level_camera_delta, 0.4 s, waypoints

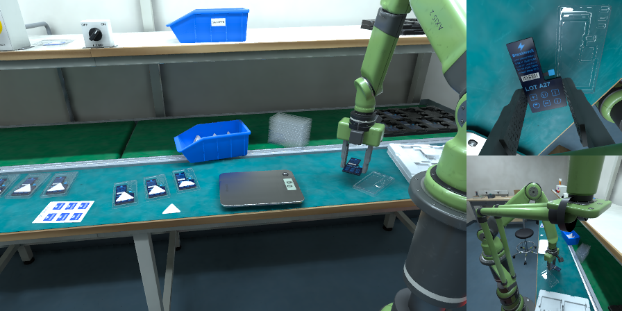R 335 445 788, 0 100 0, 83 0 -56, 48. Camera 490, -1 45 89, 100 2 0

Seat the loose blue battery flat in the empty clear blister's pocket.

R537511467499531499497
